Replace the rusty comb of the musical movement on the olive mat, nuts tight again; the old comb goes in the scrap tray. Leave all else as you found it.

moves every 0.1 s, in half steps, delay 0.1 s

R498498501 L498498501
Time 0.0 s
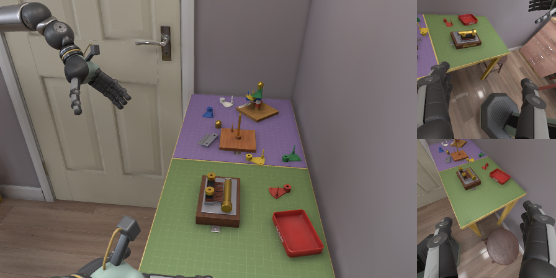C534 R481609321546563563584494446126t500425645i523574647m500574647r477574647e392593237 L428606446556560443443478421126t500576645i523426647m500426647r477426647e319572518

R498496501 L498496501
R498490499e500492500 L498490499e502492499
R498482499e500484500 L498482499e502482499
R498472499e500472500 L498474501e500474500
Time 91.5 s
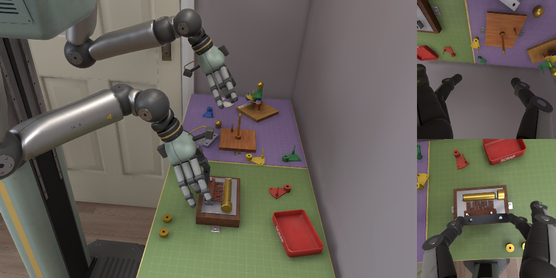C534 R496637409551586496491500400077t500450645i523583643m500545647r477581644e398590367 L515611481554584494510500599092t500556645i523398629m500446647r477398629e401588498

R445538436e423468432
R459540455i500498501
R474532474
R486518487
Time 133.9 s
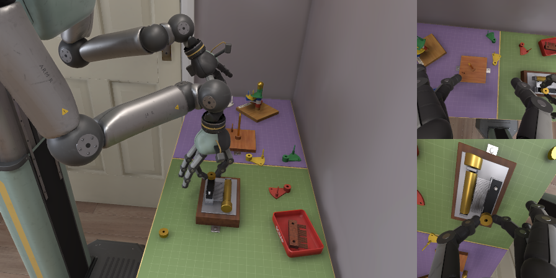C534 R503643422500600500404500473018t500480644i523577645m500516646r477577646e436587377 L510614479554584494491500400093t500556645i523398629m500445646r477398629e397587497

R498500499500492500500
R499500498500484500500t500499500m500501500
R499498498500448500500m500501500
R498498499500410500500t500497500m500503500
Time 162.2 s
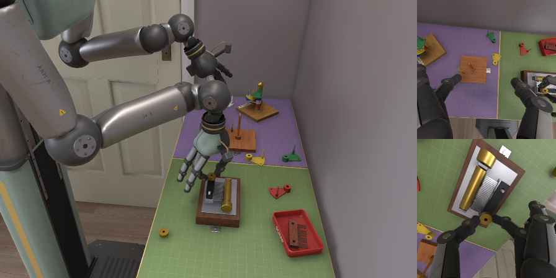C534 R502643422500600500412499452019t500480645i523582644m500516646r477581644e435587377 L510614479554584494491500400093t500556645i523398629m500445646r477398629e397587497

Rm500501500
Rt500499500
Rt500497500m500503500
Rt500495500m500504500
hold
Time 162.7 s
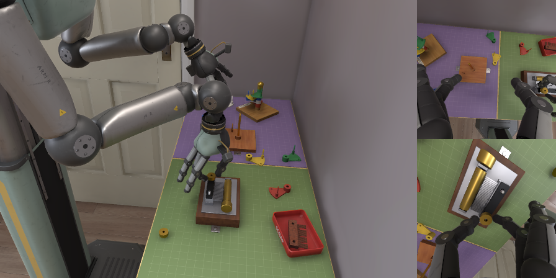C534 R503643422500600500412499452025t500477645i523582644m500519646r477581644e435587377 L510614479554584494490500400093t500556645i523398629m500445646r477398629e397587497

Rt500498500i500509494m500504500r500510494
R498496501i500512493r500512492
R498486501i500513492r500512492
R499474498502496499500i500511492r500511492
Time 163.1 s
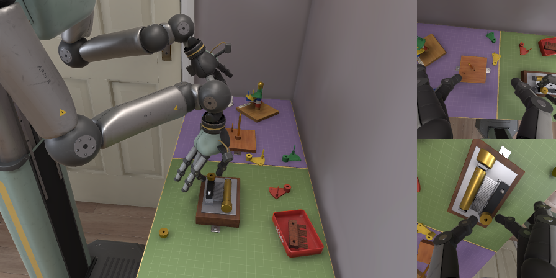C534 R503643422499600500412499452032t500474645i523591639m500524646r477590639e435587377 L510614479554584494490500400093t500556645i523398629m500445646r477398629e397587497

R496464493502476499500i500509493r500510492
R489460489500452500500i500507494r500508494
R485474483500428500500i500504497
R482488480500410500500i500503497
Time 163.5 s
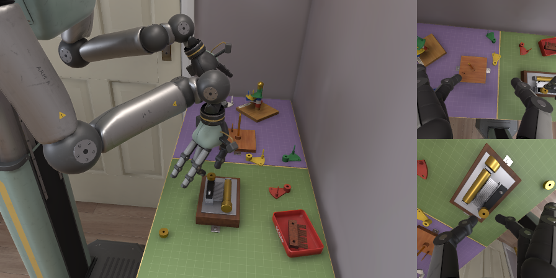C534 R501636420500600500427500432032t500474645i523601631m500524646r477601630e437587371 L510614479554584494490500400093t500556645i523398629m500445646r477398629e397587497

R480498479500404500500
R479500477500400500500
R480500479500400500500i500503497
R481500478500402500500
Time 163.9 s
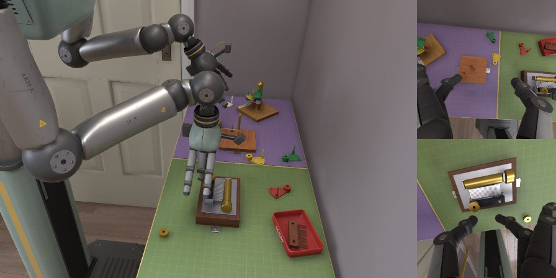C534 R498635416500600500490500401032t500474645i523600632m500524646r477602629e429589367 L510614479554584494490500400093t500556645i523398629m500445646r477398629e397587497

R481500478500402500500
R480502479500402500500i500504496
R480502479500400500500
R480502479500402500500
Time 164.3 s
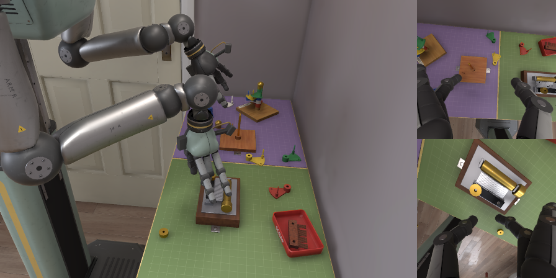C534 R494636411500600500560500420032t500474645i523600631m500524646r477602629e420590367 L510614479554584494490500400093t500556645i523398629m500445646r477398629e397587497

R480502479500400500500
R481502478500400500500
R481502478500404500500
R480504479500404500500
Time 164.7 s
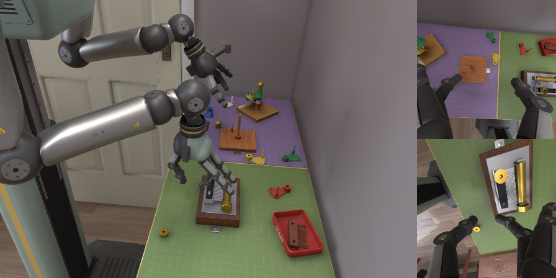C534 R490636406500600500598500482032t500474645i523600631m500524646r477602629e411591368 L510614479554584494490500400093t500556645i523398629m500445646r477398629e397587497

R480504481500402500500
R481506478500400500500
R481506478500402500500
R480506479500400500500
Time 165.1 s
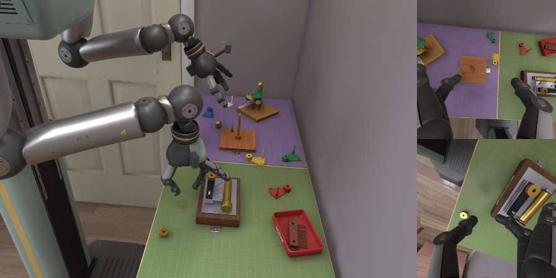C534 R486638401500600500585500552032t500474645i523600631m500524646r477602629e403591371 L510614479554584494490500400093t500556645i523398629m500445646r477398629e397587497

R480506479500402500500
R481506478500402500500
R482508480500402500500
R480510481500400500500
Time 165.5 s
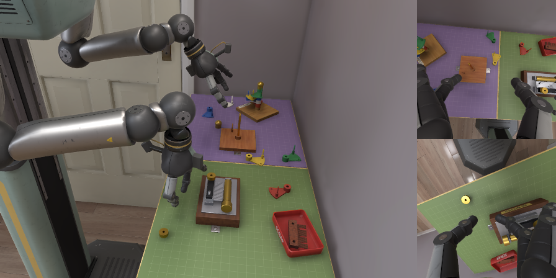C534 R483639397500600500527500596032t500474645i523600631m500524646r477602629e396590376 L510614479554584494490500400093t500556645i523398629m500445646r477398629e397587497

R480510479500402500500e481496514
R480508479500402500500e483496515
R481508478500402500500e485496521
R481510478500400500500e487494522
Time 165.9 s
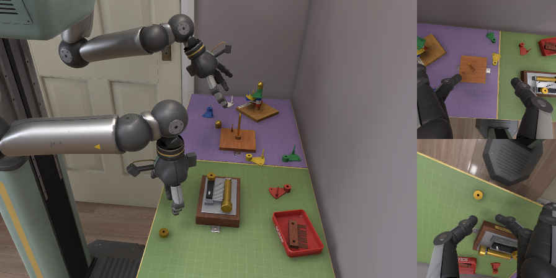C534 R479641392500600501456499590032t500474645i523600631m500524646r477602629e391589380 L510614479554584495490500400093t500556645i523398629m500445646r477398629e398588497

R481512478500402500500e489496520
R480516479499404498500e492496515
R481528483499412498500
R486536485500426500500
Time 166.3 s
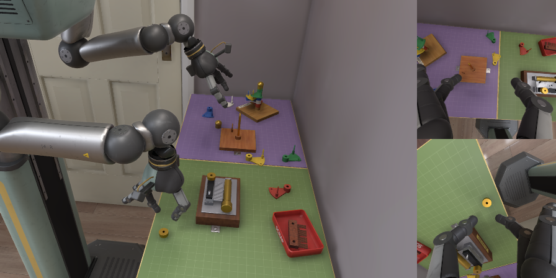C534 R475645388500600500407500537032t500474645i523600631m500524646r477602629e389588384 L510614479554584494490500400093t500556645i523398629m500445646r477398629e398588497

R490536488500454500500
R496528493500482500500
R498514499500496500500
hold
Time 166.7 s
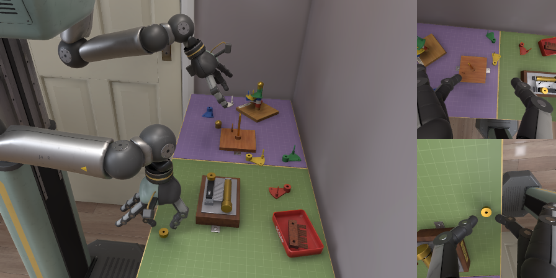C534 R474652386500600500400500509032t500474645i523600631m500524646r477602629e389588380 L510614479554584495490500400093t500556645i523398629m500445646r477398629e397587496

hold
hold
hold
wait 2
R498508501
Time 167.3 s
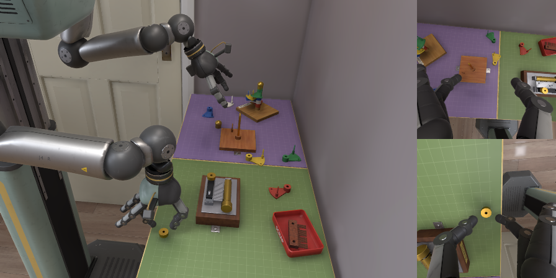C534 R474652386500600500400500509032t500474645i523600631m500524646r477602629e389588379 L510614479554584495490500400093t500556645i523398629m500445646r477398629e397587496

R498516501
R498524499
R498528501
R500522500
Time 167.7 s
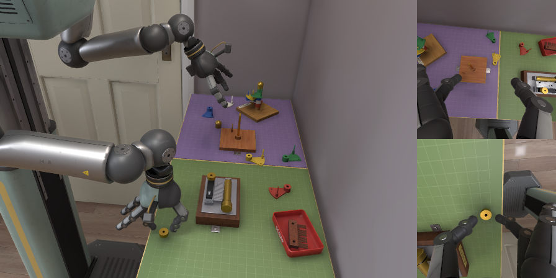C534 R473655386500600500400500509032t500474645i523600631m500524646r477602629e389589375 L510614479554584494490500400093t500556645i523398629m500445646r477398629e397587496

R500512500
R498504501
hold
hold
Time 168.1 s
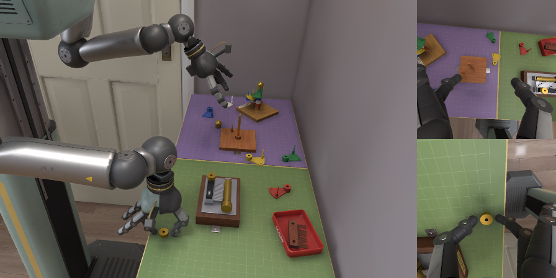C534 R474659386500600500400500509032t500474645i523600631m500524646r477602629e390589371 L510614479554584495490500400093t500556645i523398629m500445646r477398629e397587496

Rt500502500i500503498m500499500
Rt500505500m500496500
hold
Rt500505500m500496500
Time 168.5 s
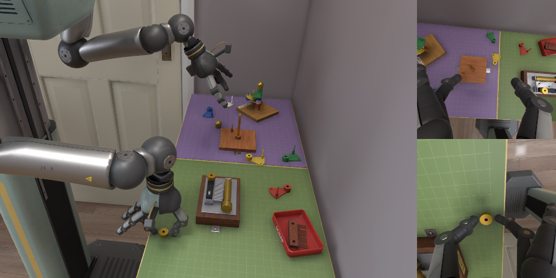C534 R474659386500600500400500509028t500476645i523602630m500522646r477602629e390589371 L510614479554584495490500400093t500556645i523398629m500445646r477398629e397587496

Rt500504500m500496500
Rt500503499i500499501m500495499
Rt500501500i500501500m500499500
Rt500502499m500497499
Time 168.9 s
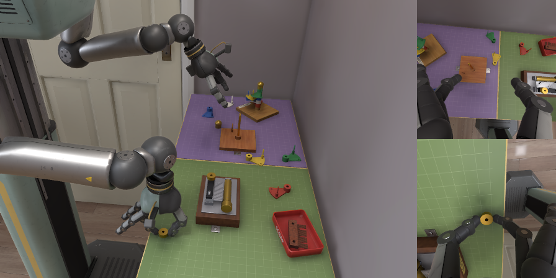C534 R474659386500600500400500509021t500480645i523602629m500519646r477602629e390589371 L510614479554584495490500400093t500556645i523398629m500445646r477398629e397587496

Rt500505498i500497502m500492497r500498502
Rt500509497i500494505m500487495r500494505
Rt500509497i500492506m500486495r500494505
Ri500494505m500487496r500493505
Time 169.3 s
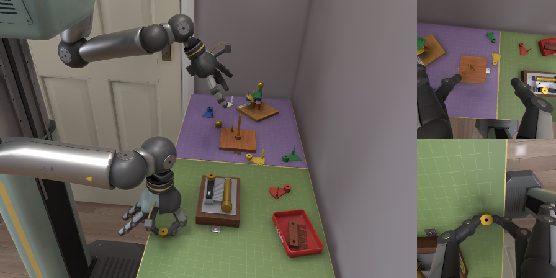C534 R474659386500600500400500509019t500481644i523596635m500517646r477599632e390589371 L510614479554584495490500400093t500556645i523398629m500445646r477398629e397587496

Ri500496503r500494505
Ri500498501r500493505
Rr500493504
Ri500499501r500495503
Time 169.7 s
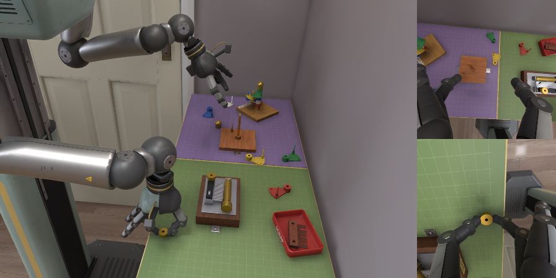C534 R474659386500600500400500509018t500481644i523590640m500517646r477592638e390589371 L510614479554584495490500400093t500556645i523398629m500445646r477398629e397587496

Ri500496502
hold
R499498502
Ri500496502
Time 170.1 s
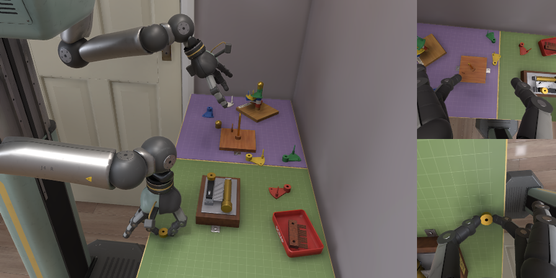C534 R474659386500600500400500509018t500481644i523585642m500517646r477584643e390589371 L510614479554584495490500400093t500556645i523398629m500445646r477398629e397587496

Ri500495502
hold
Ri500496502
Ri500497502
hold
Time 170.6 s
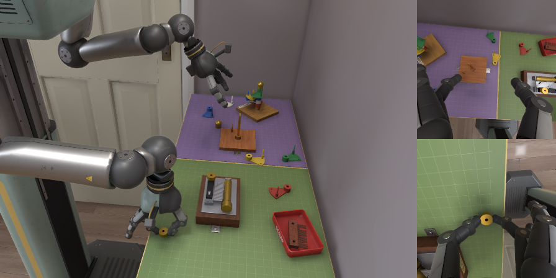C534 R474659386500600500400500509018t500481644i523580644m500517646r477584643e390589371 L510614479554584495490500400093t500556645i523398629m500445646r477398629e397587496

Re490498501
R498496499
R496484501
R500466500
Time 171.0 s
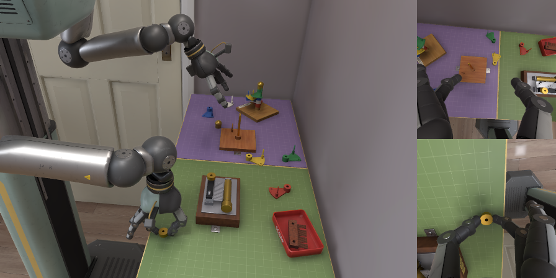C534 R473659386500600500400500509018t500481644i523578645m500517646r477584643e389588371 L510614479554584495491500400093t500556645i523398629m500445646r477398629e397587496

R503440503500498500500
R511422511500494500500e505498569
R536422532498482501500e534502563
R561432549498468501500e568508550
